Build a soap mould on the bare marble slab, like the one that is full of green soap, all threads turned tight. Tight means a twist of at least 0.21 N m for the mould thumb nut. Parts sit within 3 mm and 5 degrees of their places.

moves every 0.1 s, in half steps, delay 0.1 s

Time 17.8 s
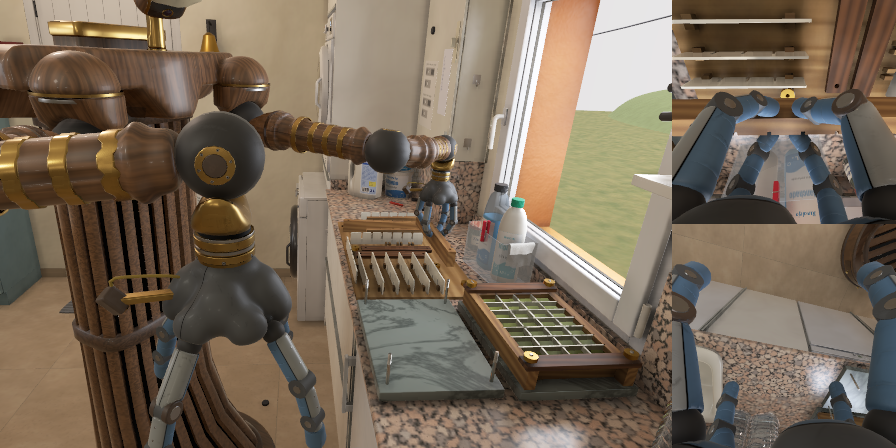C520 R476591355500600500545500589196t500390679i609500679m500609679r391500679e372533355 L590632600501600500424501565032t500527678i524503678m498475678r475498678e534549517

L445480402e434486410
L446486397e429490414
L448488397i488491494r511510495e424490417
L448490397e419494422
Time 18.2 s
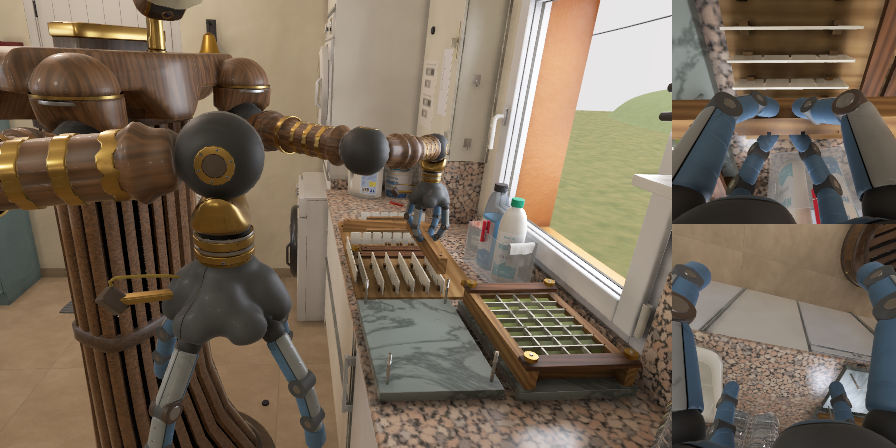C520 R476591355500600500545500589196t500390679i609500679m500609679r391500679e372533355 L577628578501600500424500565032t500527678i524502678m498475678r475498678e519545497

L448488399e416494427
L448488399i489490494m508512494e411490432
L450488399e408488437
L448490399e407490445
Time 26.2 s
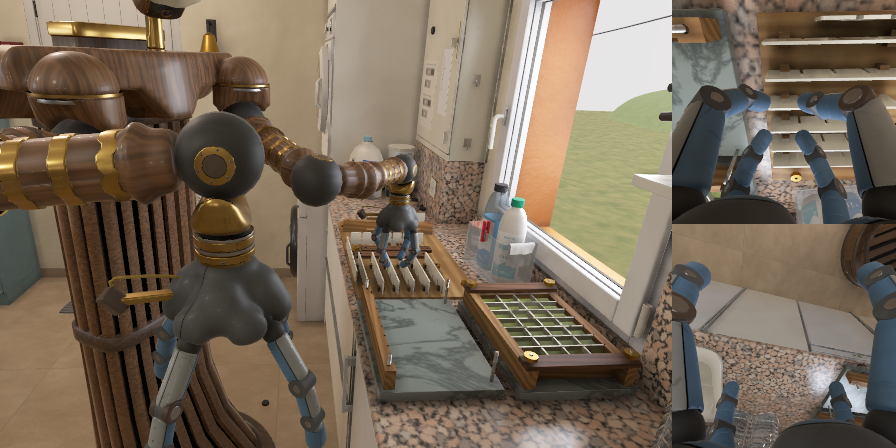C520 R476591355500600500545500589196t500390679i609500679m500609679r391500679e372533355 L553641565500600500425500566050t500535679i535500678m500465679r465499678e496558479

L515496622501472496500e586504573
L513496622503460493500e579504574
L512496623503454493500e573504578
L512496623503452493500e567506579
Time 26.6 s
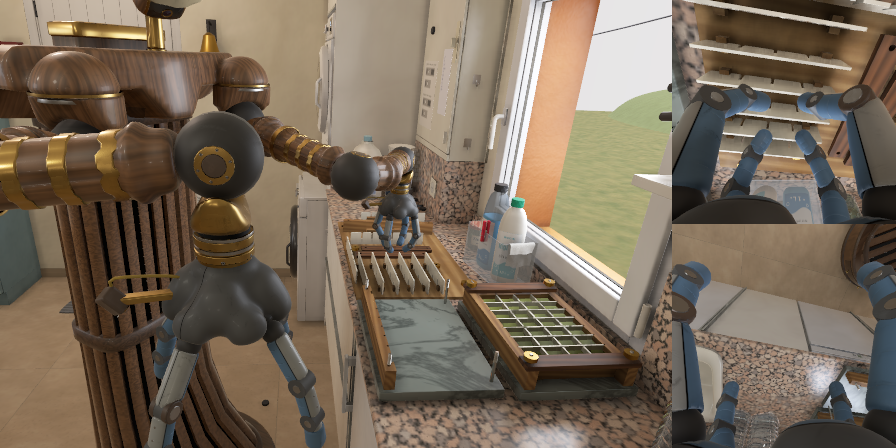C520 R476591355500600500545500589196t500390679i609500679m500609679r391500679e372533355 L558640591503600501413502550050t500535679i535500678m500465679r465499678e516559496

L512496623505452493500e562502582
L508496623505452495500e556504582
L507496621505452495500e553500588
L506496624505452495500e546504586
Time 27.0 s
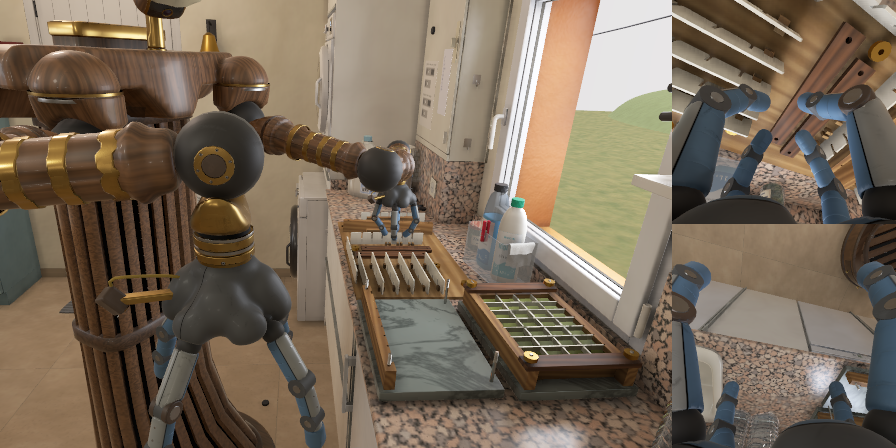C520 R476591355500600500545500589196t500390679i609500679m500609679r391500679e372533355 L560639618506600505401505515050t500535679i535500678m500465679r465499678e531559515

L505496622507452494500e540504587
L505498622507454494500e535506589
L503498622507454494500e531506589
L501496623507452496500e526502588
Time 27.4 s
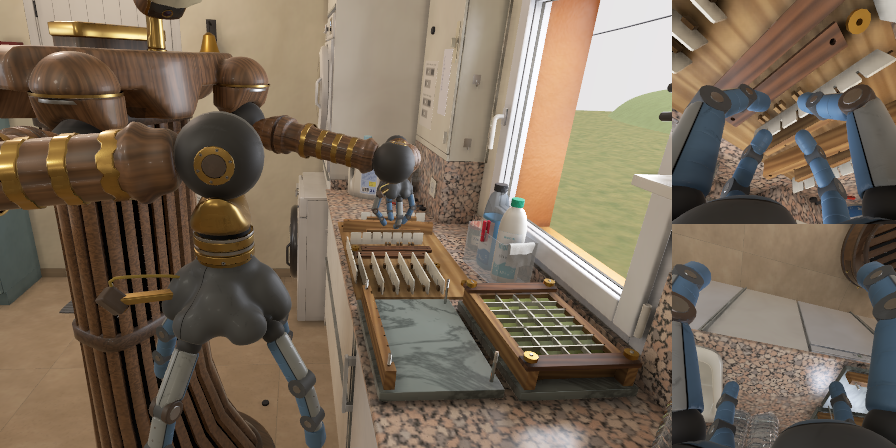C520 R476591355500600500545500589196t500390679i609500679m500609679r391500679e372533355 L562639645506599511402508479050t500535679i535500678m500465679r465499678e542560536

L501496623507452496500e521506592
L503496620507454496500e516508595
L502498618508456498500e511508594
L501496613508460498500e507508593
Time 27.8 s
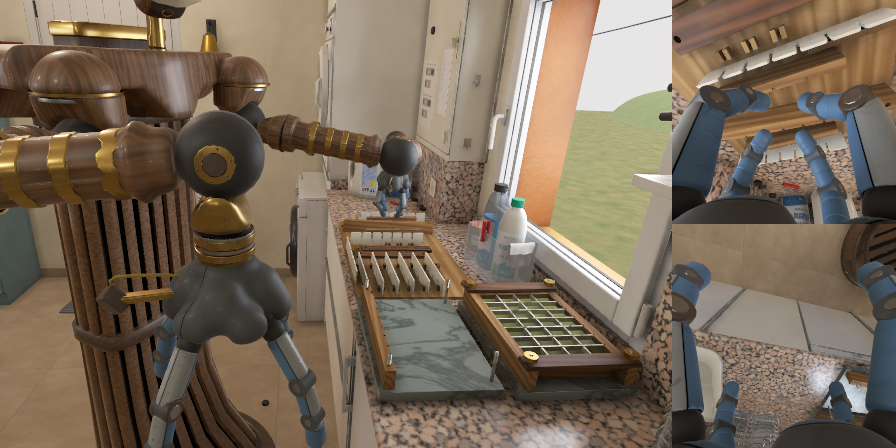C520 R476591355500600500545500589196t500390679i609500679m500609679r391500679e372533355 L563638672503599517416512447050t500535679i535500678m500465679r465499678e547560558

L501496592506472499500e503506575
L501496567504486499500e500500555
L502496534503494497500e499500525
L500496510e499506504
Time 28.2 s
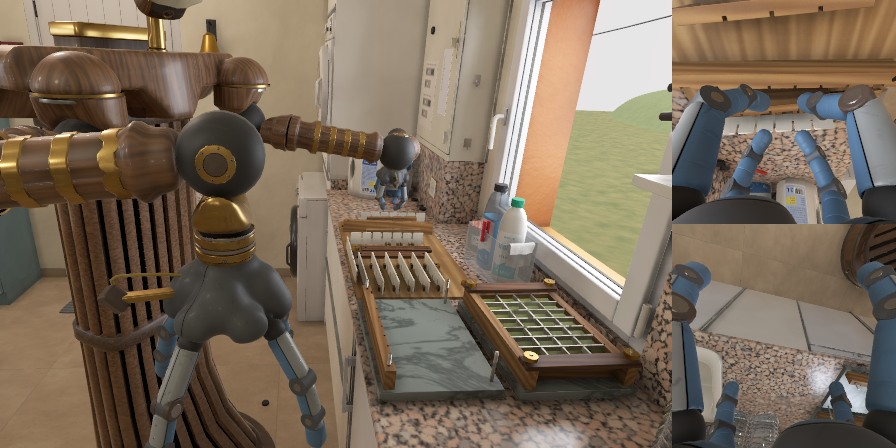C520 R476591356500600500545500589196t500390679i609500679m500609679r391500679e372533355 L563638692499598520430513430050t500535679i535500678m500465679r465499678e548561576

Le499508496
hold
hold
hold
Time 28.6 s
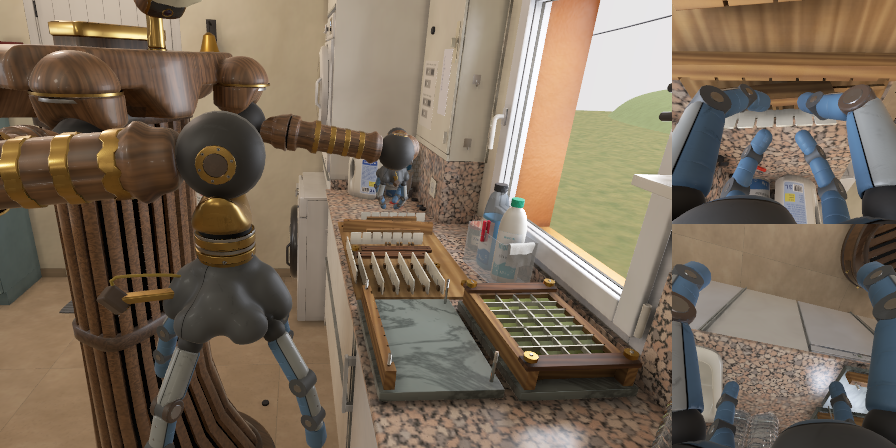C520 R476591355500600500545500589196t500390679i609500679m500609679r391500679e372533355 L563637694499598521431515429050t500535679i535500678m500465679r465499678e548561577

L498500498
hold
hold
hold
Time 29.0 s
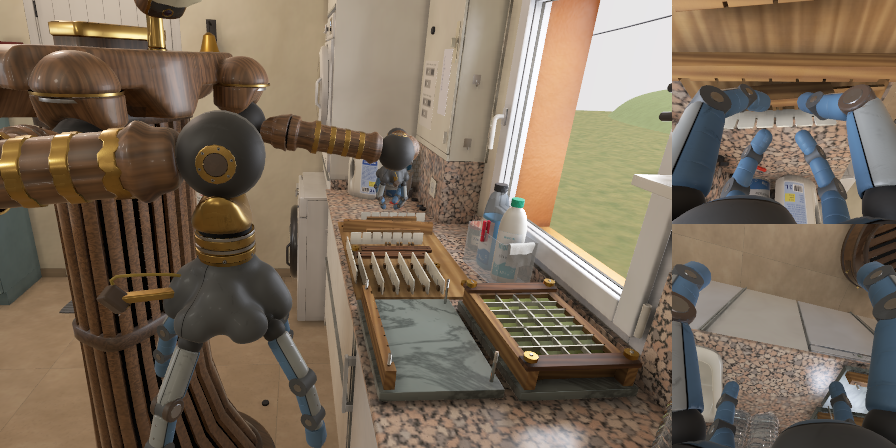C520 R476591355500600500545500589196t500390679i609500679m500609679r391500679e372533355 L563638693500598521431515429050t500535679i535500678m500465679r465499678e548561577

L496512491
L498526480
L498540474
L498550474e496524474
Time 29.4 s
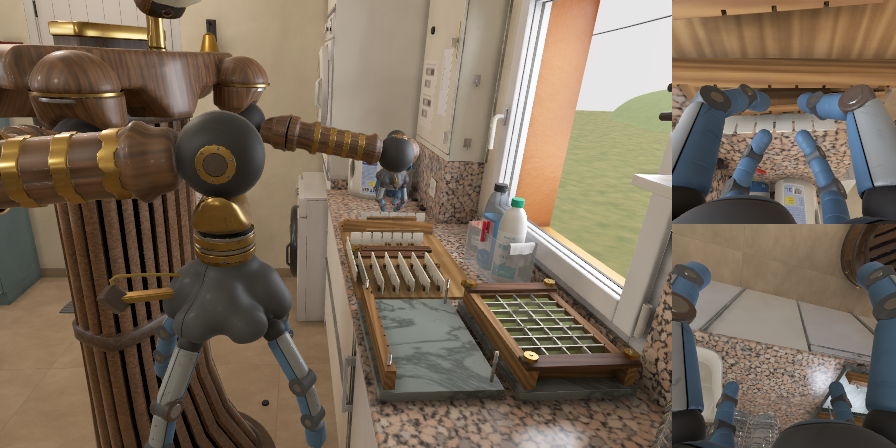C520 R476591355500600500545500589196t500390679i609500679m500609679r391500679e372533355 L563640691500598521431515429050t500535679i535500678m500465679r465499678e548563575

L498552482e496522482
L498548492
L498540498
L498530500
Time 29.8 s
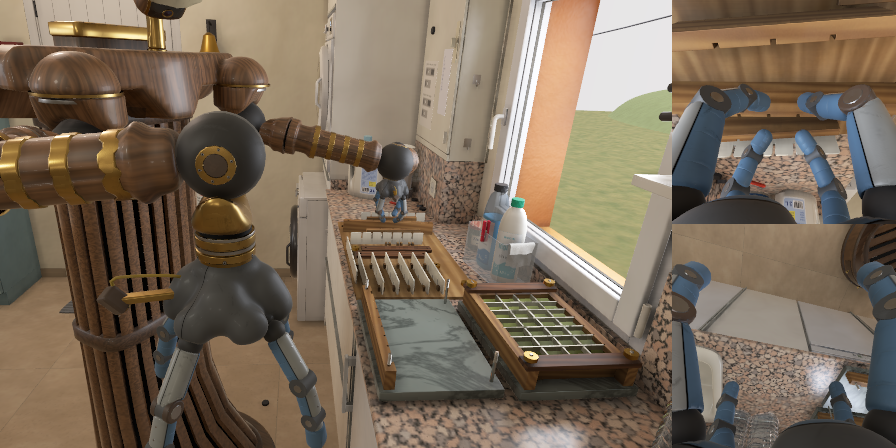C520 R476591355500600500545500589196t500390679i609500679m500609679r391500679e372533355 L563651687499598521431515429050t500535679i535500678m500465679r465499678e547568571

L498522500
L498520500
L498512500
hold
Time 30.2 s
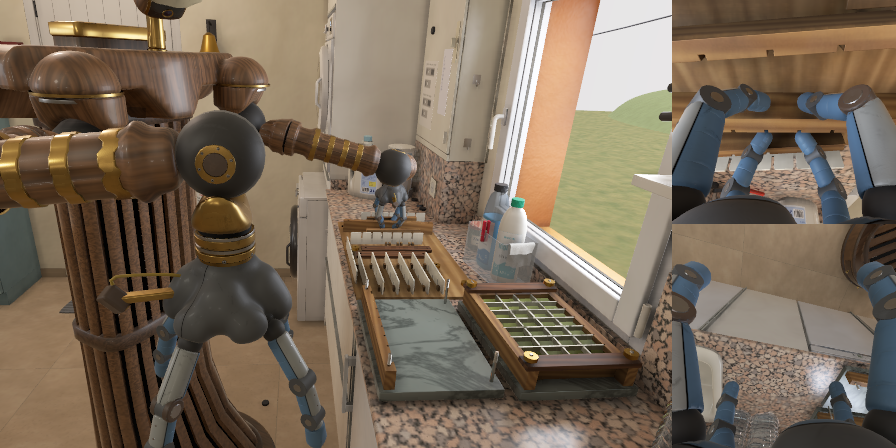C520 R476591355500600500545500589196t500390679i609500679m500609679r391500679e372533355 L563657687499598521431515429050t500535679i535500678m500465679r465499678e546572572

hold
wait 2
Lt500495500i496500500m500505500r504501500
hold
Lt500494500
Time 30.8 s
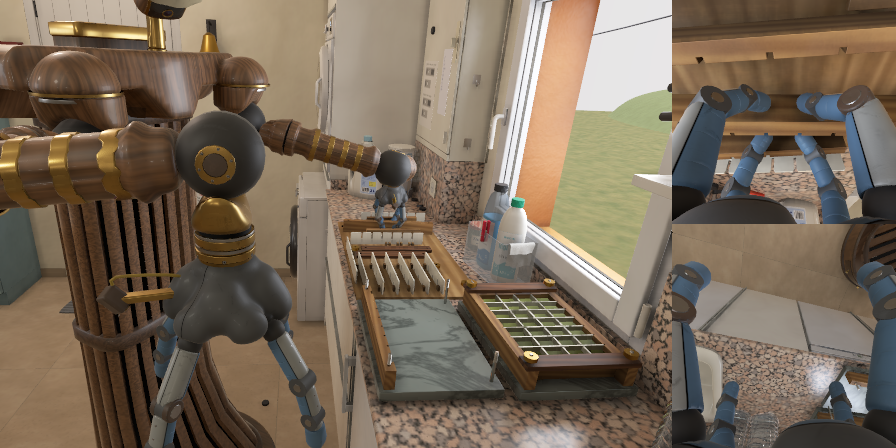C520 R476591355500600500545500589196t500390679i609500679m500609679r391500679e372533355 L563658687500598521431515429046t500532679i534500678m500467679r467500679e546572572

Lt500494500i496500500m500505500r504500500
Lt500494500i496500500m500505500r504500500
Lt500500499i496500500m500500499r499500500
Li496500500m500499499
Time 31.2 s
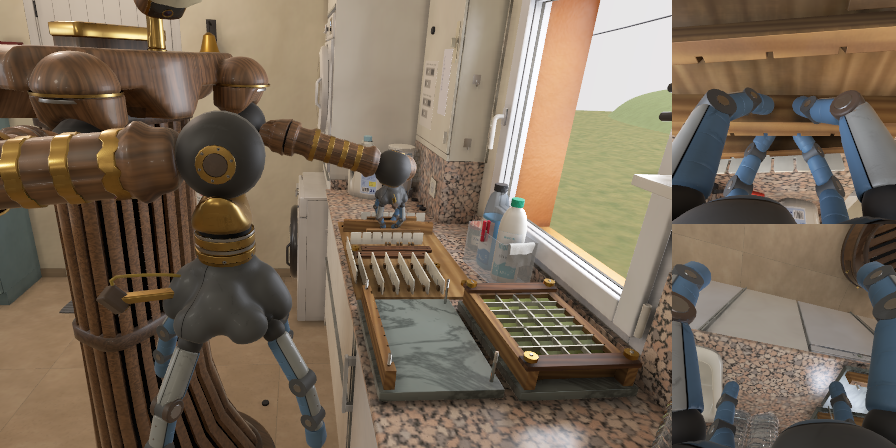C520 R476591355500600500545500589196t500390679i609500679m500609679r391500679e372533355 L563658687500598521431515429038t500527680i529500679m500470680r469499679e546572572

Li495500500
Lt500494498i496499498m501507498r507501498
Lt500490497i492499495m501513495r513501495
Lt500488496i487499493m501518493r517501493
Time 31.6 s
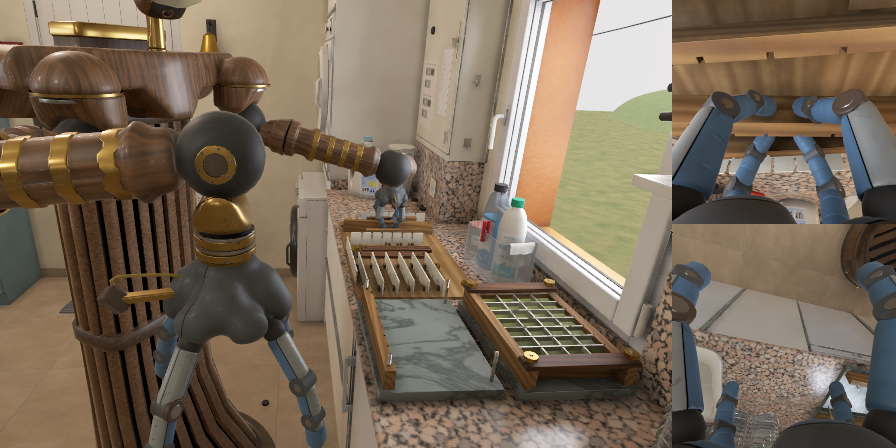C520 R476591355500600500545500589196t500390679i609500679m500609679r391500679e372533355 L563658687500598521431515429037t500526678i526501679m499470679r469499679e546572572

hold
L498488500t500490495i490498495r512503494
L498470500i492497496m505513494e505480495
L502450483500498500500i492495496m505511495r511505495
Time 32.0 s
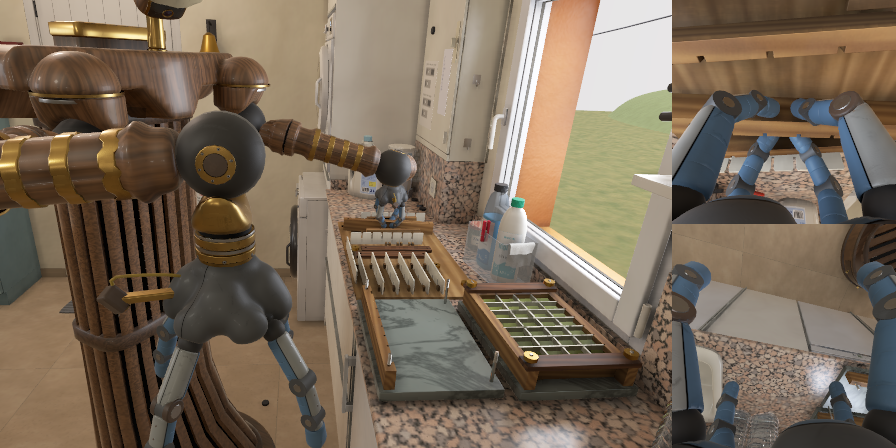C520 R476591355500600500545500589196t500390679i609500679m500609679r391500679e372533355 L563656687500598521431515429030t500524678i523503676m497475678r473497677e546572572

L507434451500490500500
L512432419498484500500i491494496m505511495r511507496
L514438400498480500500e496466409
L516448392498476500500e490468402
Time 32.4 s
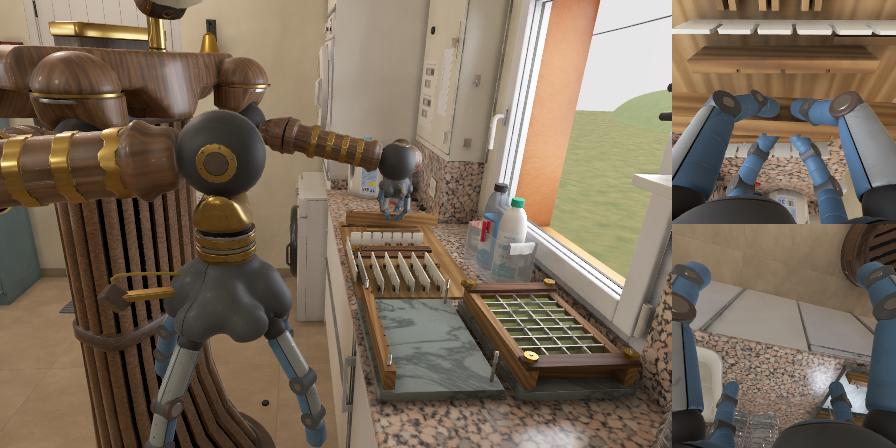C520 R476591355500600500545500589196t500390679i609500679m500609679r391500679e372533355 L565644675498598520437515424030t500524678i524503677m497475678r473497677e547565562

L518454389498474500500t500490495i491493496m506511494r511508495e484474401
L518462389498470500500e478478404
L520464389498466500500m507511494r511509495e475478409
L519470387496460501500e473482416
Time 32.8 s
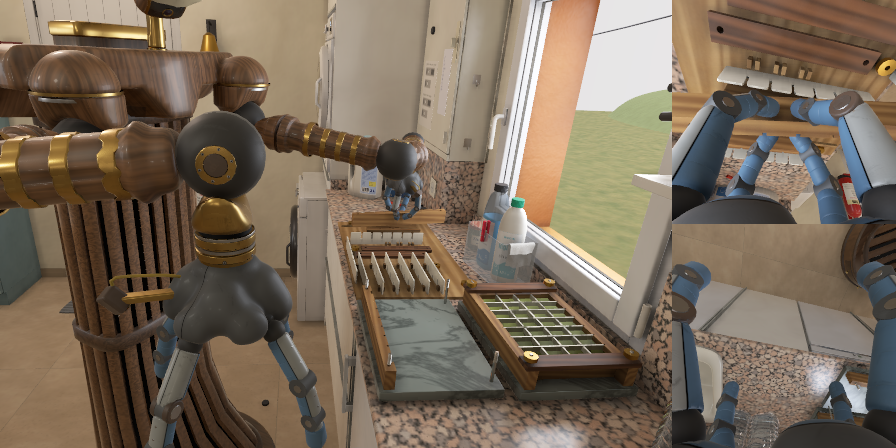C520 R476591355500600500545500589196t500390679i609500679m500609679r391500679e372533355 L569635650495598519454515412030t500524678i524503677m498475678r473497678e543559541

L519476385496452501500i491492496r511510495e473480426
L521482384496444499500e472480432
L521490384498438498500e469490435
L521492384498442498500e467488438
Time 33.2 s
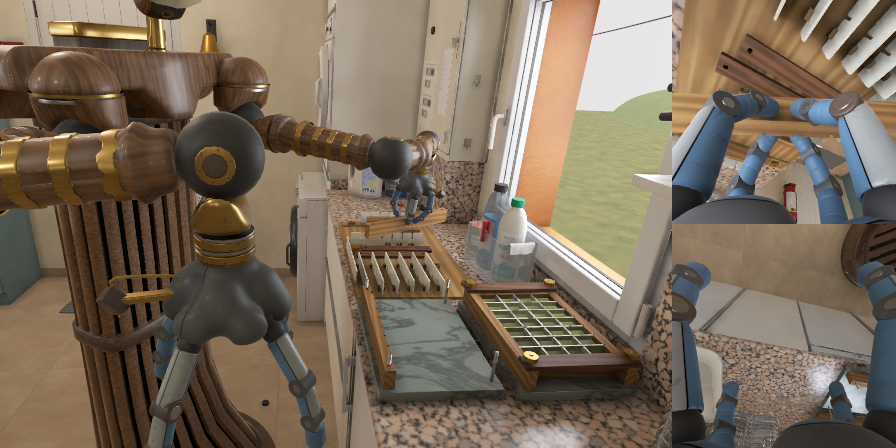C520 R476591355500600500545500589196t500390679i609500679m500609679r391500679e372533355 L573630625489598514491513401030t500524678i524503677m498475678r473497678e537555524

L519490385498456498500i491491496m508511495r510511495e466488440
L517488385498468498500e461492439
L516486383498476498500e460488441
L516486383498478498500i491491495m509512494e458488444
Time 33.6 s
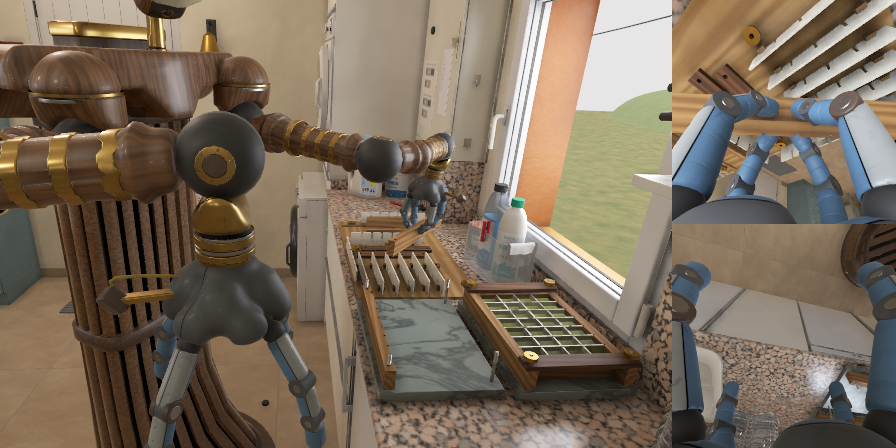C520 R476591355500600500545500589196t500390679i609500679m500609679r391500679e372533355 L578628599487599510522512403030t500524678i524502677m498474678r473497678e528552509

L517488385498478500500e457492446
L519488385498480500500e461488454
L519488385498480498500e462488457
L517488387498478498500e460492460
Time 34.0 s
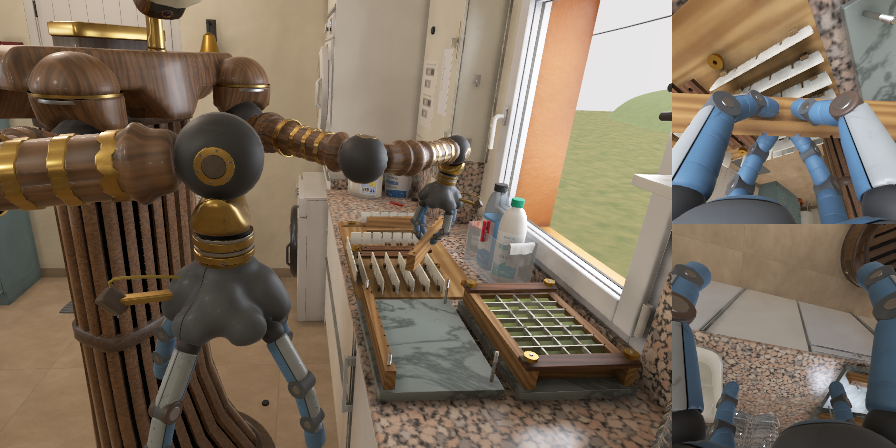C520 R476591355500600500545500589196t500390679i609500679m500609679r391500679e372533355 L581626572486599507537512408030t500524678i524502677m498474678r473497678e518550497

L517488387498478498500e463490465
L517490385500480498500e466488467
L517492385500480498500e467492471
L517490385498478498500e472492476
